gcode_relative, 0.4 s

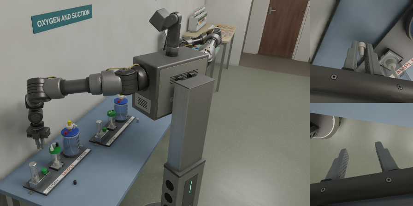R 358 -399 284, 0 0 -100, 75 -66 0, 52. L 482 539 96, 1 0 -100, -67 -74 -1, 14. Base. Camera -844 939 1052, 65 -61 -46, -67 -74 6

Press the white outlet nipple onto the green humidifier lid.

T2 G91 G1 X26.6 Y-88.2 Z64.2 A0.0 B0.0 C0.0 S0.0
